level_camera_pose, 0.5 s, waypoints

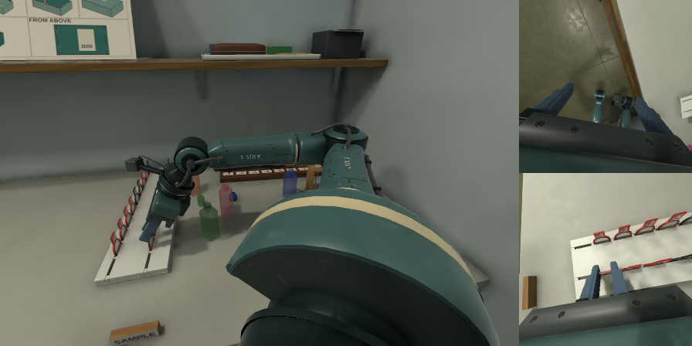R -246 349 363, -56 82 -12, -23 -1 97, 19. L -518 159 -53, 0 100 0, 39 0 92, 110. Base. Head -67 29. Camera 406, 0 49 87, 100 0 0
R439587341444582488477499597019 L371540237500600500539500592110 B500500500 E500500

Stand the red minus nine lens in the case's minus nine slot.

R440579341443582489479499598016
